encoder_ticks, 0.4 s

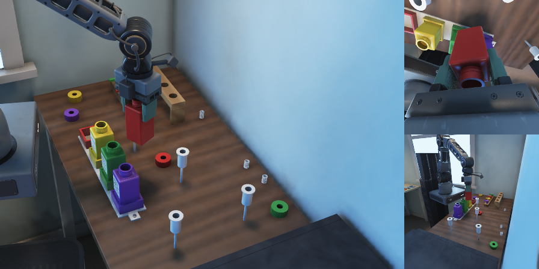R joints 10 8 115 0 56 -52, 439 -66 990, 1 -1 -100, 67 -74 1, 50. Torso joints 458. Base. Camera 338 -1093 1728, 19 76 -62, 98 -21 5
2159,2142,3354,2044,2690,1457,50,458,0,0,2048

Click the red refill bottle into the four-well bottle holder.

2005,2017,3474,2047,2698,1362,37,458,0,0,2048
